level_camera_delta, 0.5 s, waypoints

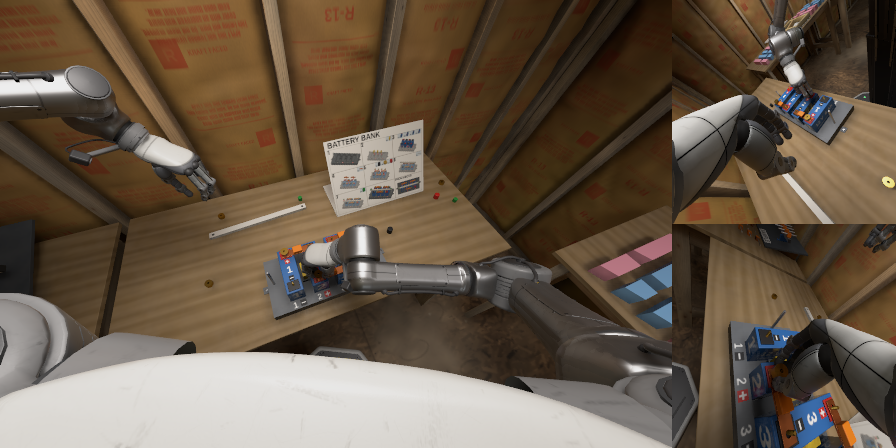R -51 633 259, 1 100 0, -95 1 30, 15, tips 16 34 134, 27 66 135, 6 64 134, -11 46 60. L -358 427 392, 1 100 0, -100 1 7, 28, tips 15 -29 134, 26 -73 136, 7 -72 135, -11 -43 71. Base. Head 5 55. Camera 761, 0 82 57, 100 0 0

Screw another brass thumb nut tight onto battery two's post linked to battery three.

R499500499501602500485t501511497i498494498m500496498r500499500 L499500500t500500500i500500500m500499500r500500500 E501500
